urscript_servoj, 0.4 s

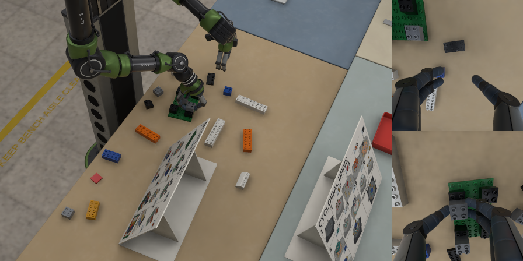R joints -63 -11 80 -37 -46 -115, 263 38 43, -3 -2 -100, -95 -32 4, 25, tips 0 -20 144, 12 22 146, -12 22 146. L joints -9 -23 101 -36 -95 -64, 271 257 113, 0 0 -100, -26 97 0, 52, tips 0 35 146, 12 -34 147, -12 -34 147. Torso joints 822. Base. Camera 941 -926 1536, -32 48 -82, 81 58 2
servoj([-1.0929, -0.1943, 1.3907, -0.6410, -0.7982, -2.0113]) # right
rq_move(205) # right
set_thumb([0.000, -0.020, 0.144]) # right
set_index([0.012, 0.022, 0.146]) # right
set_middle([-0.012, 0.022, 0.146]) # right
servoj([-0.1507, -0.4099, 1.7684, -0.6328, -1.6614, -1.1187]) # left
rq_move(150) # left
set_thumb([0.000, 0.035, 0.146]) # left
set_index([0.012, -0.034, 0.147]) # left
set_middle([-0.012, -0.034, 0.147]) # left
set_torso([0.822])
set_base([0.000, 0.000, 0.0000])

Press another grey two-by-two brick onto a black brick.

servoj([-1.0930, -0.2015, 1.4106, -0.6346, -0.8093, -2.0206]) # right
rq_move(197) # right
set_thumb([0.000, -0.022, 0.144]) # right
set_index([0.012, 0.025, 0.146]) # right
set_middle([-0.012, 0.025, 0.146]) # right
servoj([-0.3230, -0.5693, 1.8788, -0.4386, -1.6942, -0.7012]) # left
set_index([0.012, -0.033, 0.147]) # left
set_middle([-0.012, -0.033, 0.147]) # left
set_base([0.000, 0.000, -0.0001])
